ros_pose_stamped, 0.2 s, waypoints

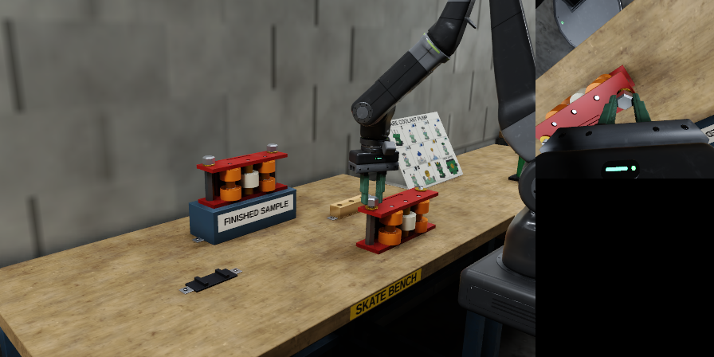R 440 60 130, 0 0 -100, 46 89 0, 28. Base. Camera -263 1031 504, 72 -64 -26, -67 -74 -1
pose: {position: {x: 0.4399, y: 0.0598, z: 0.1296}, orientation: {x: -0.235, y: -0.972, z: 0.000, w: 0.001}}
gripper: {position: 0.0277}
base: {forward: 0.0000, left: 0.0000, turn_left: 0.000}

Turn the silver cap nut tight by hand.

pose: {position: {x: 0.4393, y: 0.0596, z: 0.1288}, orientation: {x: -0.331, y: -0.944, z: 0.001, w: 0.001}}
gripper: {position: 0.0000}
